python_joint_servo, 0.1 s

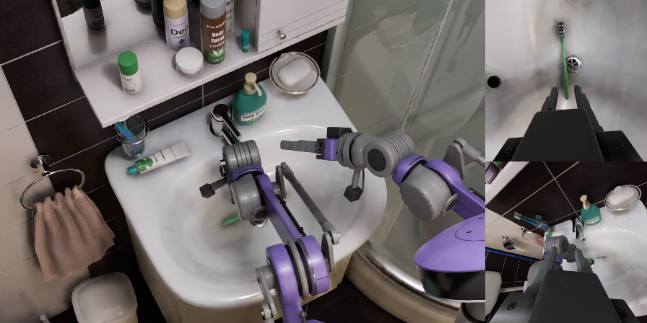R joints -11 -19 93 20 34 17, 444 -32 1081, 68 35 -64, -9 -83 -55, 36. L joints -13 36 123 -2 82 -76, 504 54 759, 0 0 -100, -100 -2 0, 32. Torso joints 265. Camera -178 457 2480, 40 -24 -88, -48 -88 2
right.servo_j([-0.200, -0.334, 1.625, 0.350, 0.599, 0.298])
right.gripper.move(0.036)
left.servo_j([-0.218, 0.627, 2.139, -0.035, 1.424, -1.334])
left.gripper.move(0.032)
torso.move(0.265)

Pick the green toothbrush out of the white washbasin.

right.servo_j([-0.203, -0.334, 1.624, 0.341, 0.598, 0.308])
left.servo_j([-0.219, 0.637, 2.147, -0.035, 1.423, -1.349])
